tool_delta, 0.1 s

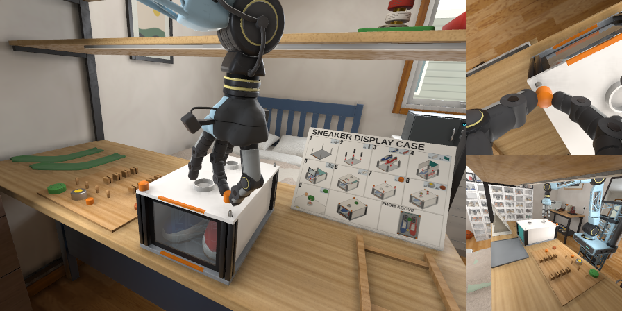R 5 203 407, -5 100 6, -58 -8 81, 14, tips 0 -20 175, 30 95 176, 0 18 177, -30 95 177. Base. Camera 421, 2 31 95, 100 -6 0

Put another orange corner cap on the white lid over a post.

R500496511501499500486t500528486i500500500m500458476r500500500 B500500500
